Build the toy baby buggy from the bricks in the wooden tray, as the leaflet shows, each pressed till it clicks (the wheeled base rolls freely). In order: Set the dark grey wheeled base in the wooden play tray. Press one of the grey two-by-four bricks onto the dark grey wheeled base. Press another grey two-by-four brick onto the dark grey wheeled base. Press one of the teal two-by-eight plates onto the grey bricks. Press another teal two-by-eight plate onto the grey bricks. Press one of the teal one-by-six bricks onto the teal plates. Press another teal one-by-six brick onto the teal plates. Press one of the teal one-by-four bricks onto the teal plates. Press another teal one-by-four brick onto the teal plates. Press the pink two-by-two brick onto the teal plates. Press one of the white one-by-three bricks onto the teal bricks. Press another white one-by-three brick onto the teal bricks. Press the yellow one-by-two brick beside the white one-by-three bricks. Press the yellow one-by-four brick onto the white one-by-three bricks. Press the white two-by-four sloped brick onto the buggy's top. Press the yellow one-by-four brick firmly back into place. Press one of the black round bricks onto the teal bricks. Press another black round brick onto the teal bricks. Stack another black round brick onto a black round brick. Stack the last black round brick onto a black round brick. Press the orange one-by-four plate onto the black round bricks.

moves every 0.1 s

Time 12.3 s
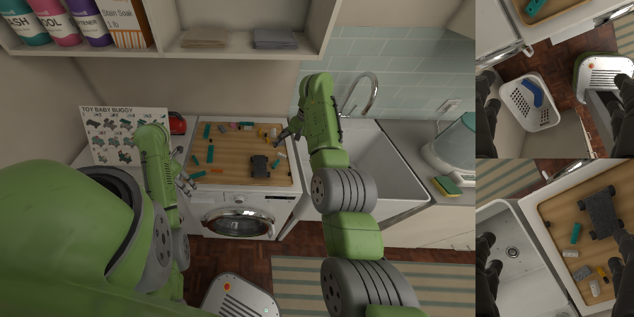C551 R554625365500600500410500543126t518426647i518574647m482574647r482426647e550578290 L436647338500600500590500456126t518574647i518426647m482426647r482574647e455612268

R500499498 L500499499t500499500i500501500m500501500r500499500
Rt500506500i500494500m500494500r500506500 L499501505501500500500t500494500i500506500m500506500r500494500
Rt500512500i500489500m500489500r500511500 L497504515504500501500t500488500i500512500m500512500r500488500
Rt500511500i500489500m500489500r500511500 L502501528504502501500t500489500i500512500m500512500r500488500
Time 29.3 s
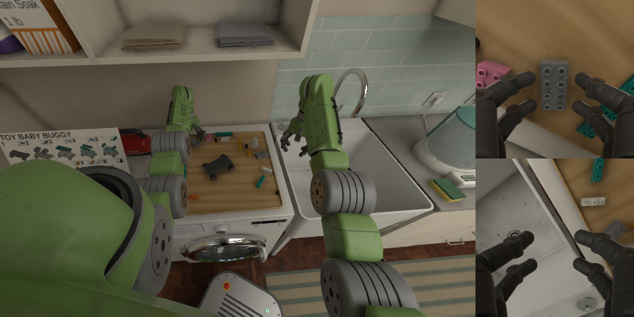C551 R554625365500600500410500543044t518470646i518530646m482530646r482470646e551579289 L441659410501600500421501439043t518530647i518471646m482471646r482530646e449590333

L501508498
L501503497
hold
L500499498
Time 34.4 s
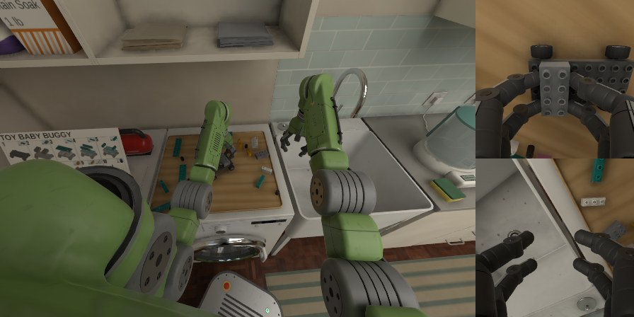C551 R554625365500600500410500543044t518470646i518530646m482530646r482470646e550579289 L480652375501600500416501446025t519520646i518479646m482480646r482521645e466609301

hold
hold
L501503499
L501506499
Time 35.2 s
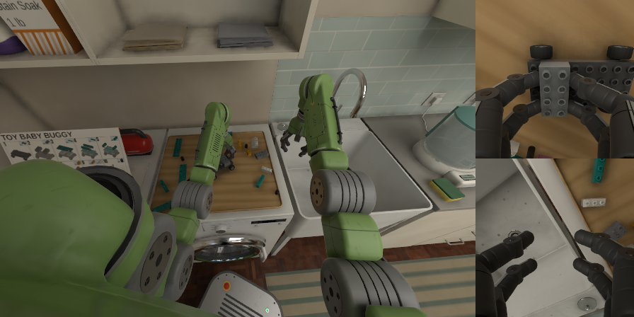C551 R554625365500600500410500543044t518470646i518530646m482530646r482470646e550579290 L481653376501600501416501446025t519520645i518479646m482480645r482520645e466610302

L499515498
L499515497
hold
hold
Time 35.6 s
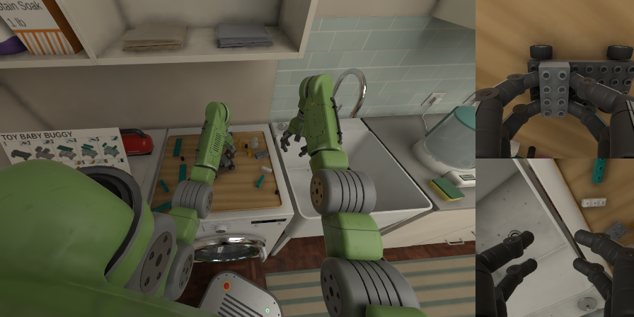C551 R554626366500600500410500543044t518470646i518530646m482530646r482470646e550579291 L481653376501600501416501446025t518519645i518479646m482480645r482520645e466610303

L499511497
L499507497499499500500
L499503497
L499499497t500478490i500532485m500532485r500470486
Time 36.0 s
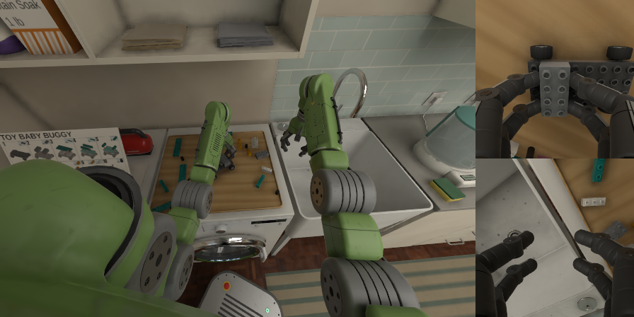C551 R554625365500600500410500543044t518470646i518530646m482530646r482470646e550579290 L481653375501600500416501445025t518520646i518479646m482480645r482520645e466610301

Lt500492498i500512497m500512497r500489497
L500499498500500500500t500501500i500500501m500500501r500500501
L500499498i500499500m500499500r500501500
Lt500501499i500499499m500499499r500501499
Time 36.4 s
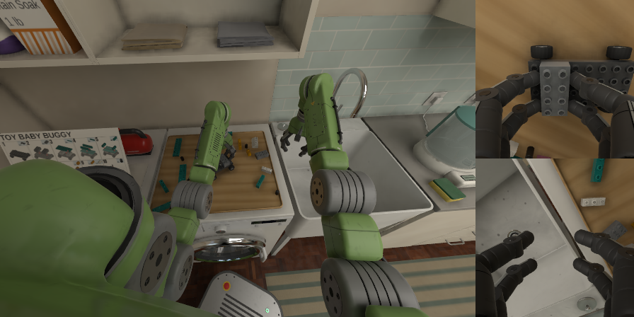C551 R554625365500600500410500543044t518470646i518530646m482530646r482470646e550579289 L480653375501600500416501445030t518522646i518477647m482478646r482523646e466609301

Lt500501499i500498499m500498499r500501499
Lt500504500i500496500m500495500r500504500
Lt500505500i500495500m500494500r500505500
Lt500504501m500496501r500504501
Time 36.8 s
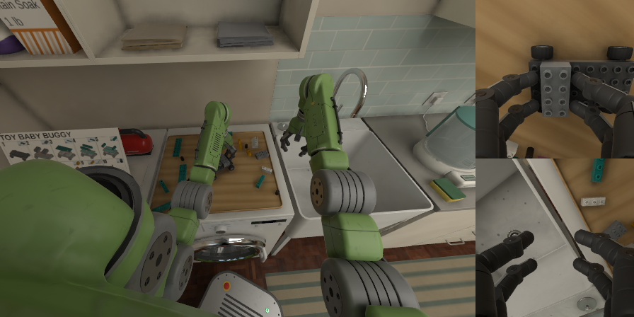C551 R554625365500600500410500543044t518470646i518530646m482530646r482470646e550579289 L481653375501600500416501445038t518527646i518473646m482473646r482527646e466609301

Li500498501
R502499498501500500500 L501497499t500503501i500498501m500498501r500502501
R511499496506502499500 L504488500r500502500
R521499493513503498500 L509478501500502500500i500499500r500502500
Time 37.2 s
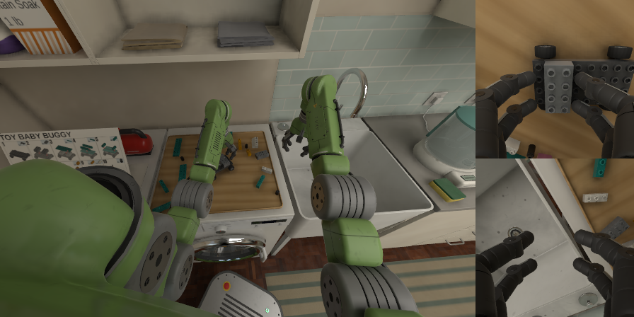C551 R557625364501600505411499545044t518470646i518530646m482530646r482470646e551581287 L482650375501600500416501446043t518530647i518471647m482471647r482529646e466608301

R533500489521505497500 L517477503500515500500r500501500
R540500487525506497500 L525482505501529500500
R538501487523506497500 L532490508501539500500
R529502491517504498500 L538496510501544500500
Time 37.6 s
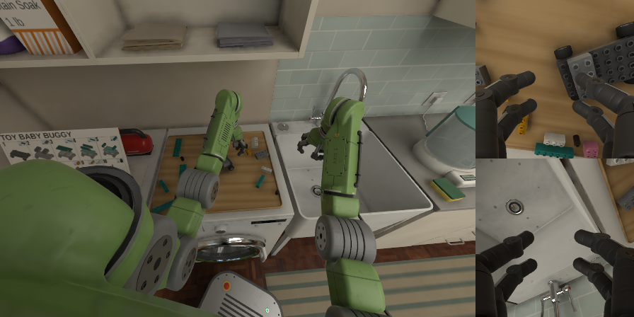C551 R572625361507593537414487549044t518470646i518530646m482530646r482470646e555601273 L492644379501600500401501486044t518530647i518470647m482471647r482530646e470602306

R515502496510502499500 L541501512501547500500
L542503513501547500500
R500500499 L543505513501547500500e523484518
L543506512501547500500e524484518
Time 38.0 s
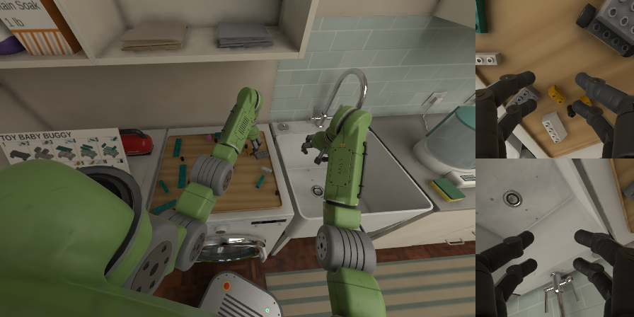C551 R574627361508590542414484549044t518470646i518530646m482530646r482470646e557607268 L510646384500600499414500552044t518530647i518470647m482471647r482530646e479596312

L542507511501546499500e524484518
L540507510501543499500e523487516
L533505508501536499500
L524505506501526500500
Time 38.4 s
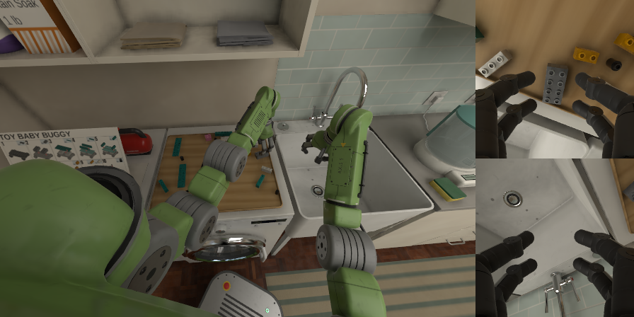C551 R574625361508590542414484549044t518470646i518530646m482530646r482470646e556606268 L525648388500600499456501590044t518530647i518470647m482471647r482530646e488588319

L512502503501514500500
Re501498501 Le503504503
L499499499
hold
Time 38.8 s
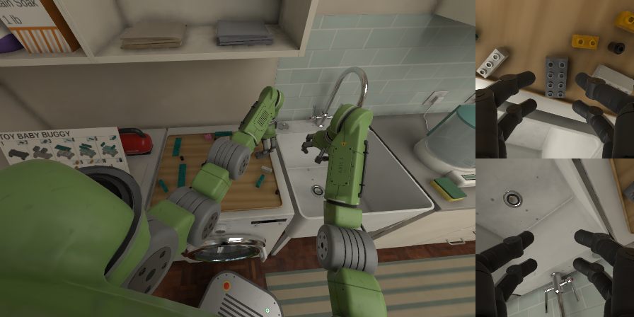C551 R574625361508591542414484549044t518470646i518530646m482530646r482470646e556605268 L528648389500600500463500593044t518530647i518470647m482471647r482530646e491588320

hold
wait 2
L499500499
R499499499
hold
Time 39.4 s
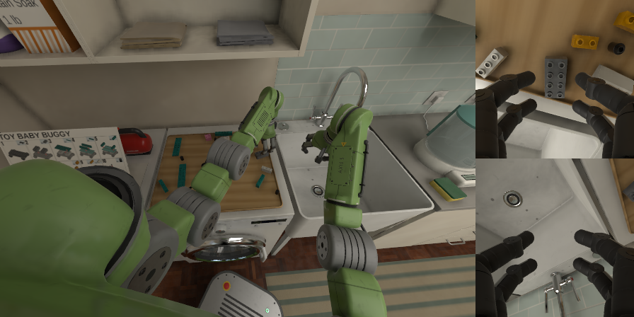C551 R574625361508591542414484549044t518470646i518530646m482530646r482470646e556605268 L527649389500600500463500593044t518530647i518470647m482471647r482530646e491588320

L499499499
hold
hold
L500507499500501499500
R500499499 L500516500
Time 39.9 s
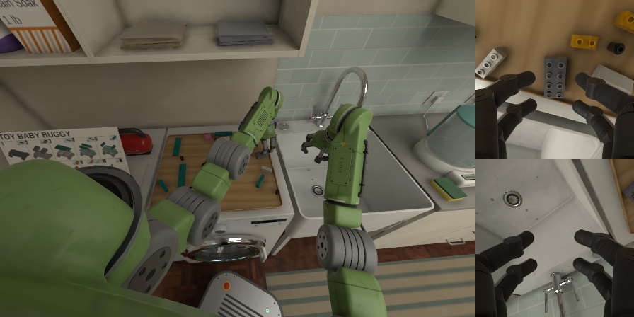C551 R574625361508591542414484549044t518470646i518530646m482530646r482470646e556605268 L527650389500600500464500593044t518530647i518470647m482471647r482530646e491589320

L500521500
L500520500
L500516499
L499510498
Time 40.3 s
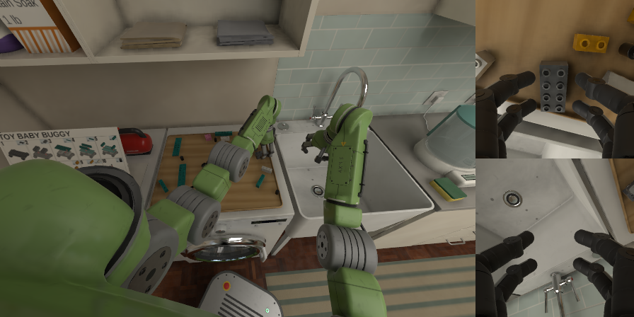C551 R574625361508591542414484549044t518470646i518530646m482530646r482470646e556605268 L528658389500600500464501593044t518530647i518470647m482471647r482530646e491592321

L499504498
hold
hold
Lt500497500i500503500m500504500r500497500
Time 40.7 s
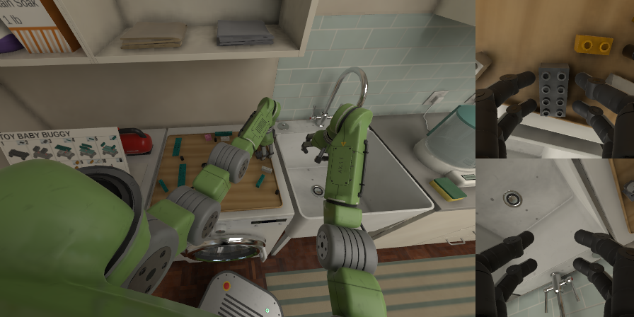C551 R574625361508591542414484549044t518470646i518530646m482530646r482470646e556605268 L527660390501600500464500593044t518530647i518470647m482471647r482530646e491593321

Lt500494500i500505500m500506500r500495500
Li500505500
Lt500494500i500505500m500506500r500495500
Lt500494500i500505500m500506500r500495500
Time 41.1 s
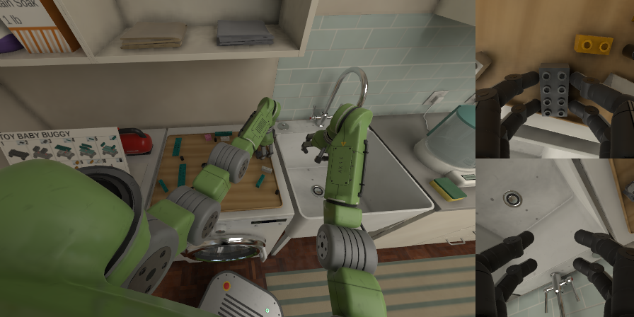C551 R574625361508591542414484549044t518470646i518530646m482530646r482470646e556605268 L527660390501600500464500593031t518523647i518476647m482477647r482524646e491593321

Lt500494500i500505500m500506500r500495500
Lt500499499i500502499m500502499r500499500
Lt500488495i500518494m500518493r500484494
Lt500477489i500533484m500533483r500468485
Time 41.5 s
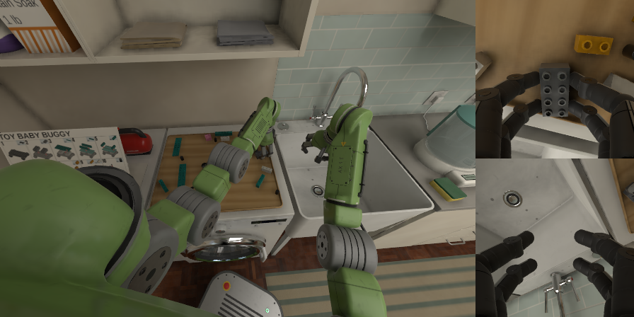C551 R574625361508591542414484549044t518470646i518530646m482530646r482470646e556605268 L527660390501600500464500593027t518521646i518478646m482480646r482522646e491593321

Lt500469484i500542476m500542475r500459476
Lt500470485i500540477m500541476r500460478
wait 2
Lr500461479
L499497498
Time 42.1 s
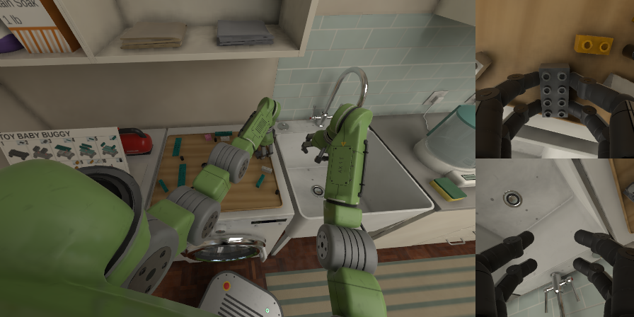C551 R574625361508591542414484549044t518470646i518530646m482530646r482470646e556605268 L527659389501600500464500593025t519520646i518479646m482480646r482521645e491593321

L497486497
L492476495500498500500
L481472491500487500500
L470475487500473500500
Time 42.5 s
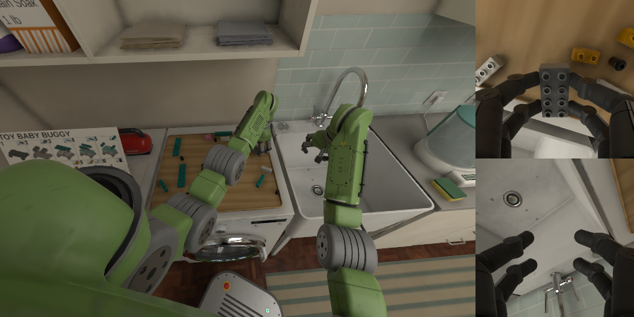C551 R574625361507591542414484549044t518470646i518530646m482530646r482470646e556605268 L524652388501600500457500591025t519520646i518479646m482480646r482521645e488593318

L458478482500461500500
L449482478499455500500
L444485476499452500500
L443487476498451500500
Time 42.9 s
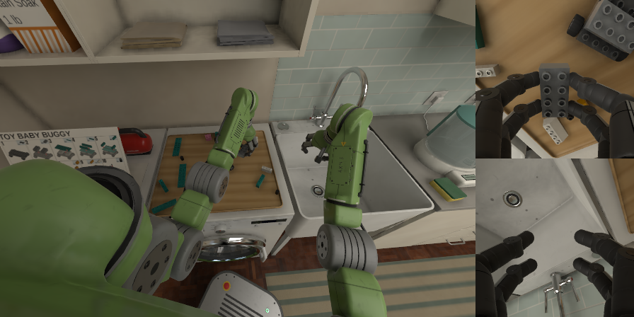C551 R574625361508591542414484549044t518470646i518530646m482530646r482470646e557605268 L502643379502600502409501543025t519520646i518479646m482480646r482521645e477599309

L443491476498451501500e473506478
Re500498500 L444494477498451501500e475502477
Re500500501 L446496477499452500500e477502477
L450499478499454500500
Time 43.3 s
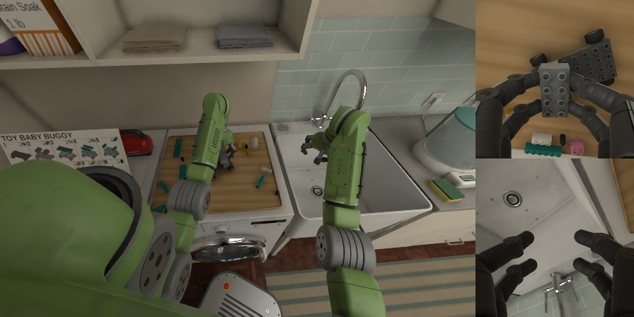C551 R574627361508591542414484549044t518470646i518530646m482530646r482470646e557607268 L479642370502600502403502475025t519520646i518479646m482480646r482521645e466603298

L460504483498464500500
L470509488498475501500
L483511493499488501500
L493510496
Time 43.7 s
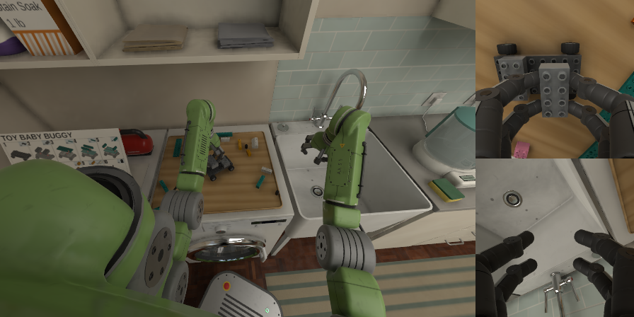C551 R574627361508591542414484549044t518470646i518530646m482530646r482470646e557607268 L468646366501600501415502447025t519520646i518479646m482480646r482521645e461607293

Re500501501 L499506497e500501499
hold
hold
L500499499
hold
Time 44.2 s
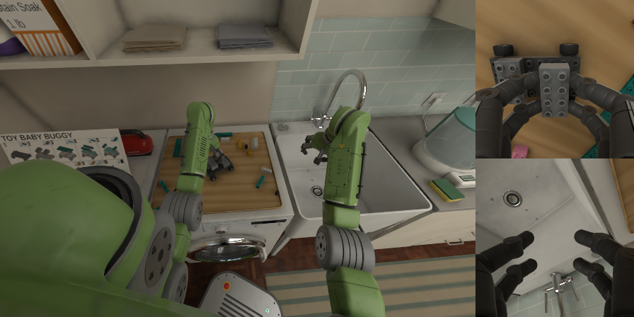C551 R574627361508591542414484549044t518470646i518530646m482530646r482470646e557607268 L468647366501600501415501447025t519520646i518479646m482480646r482521645e461608292

L498499497
L497500496499499500500
L498505496
L499510498
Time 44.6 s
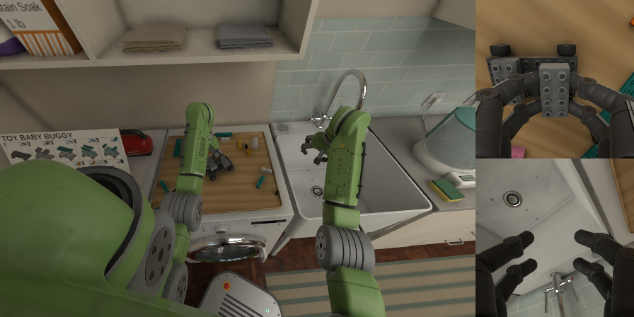C551 R574627361508591542414484549044t518470646i518530646m482530646r482470646e557607268 L467648365501600500415501447025t519520646i518479646m482480646r482521645e460608292

L500511498
L500509499
L500507499
L500505499
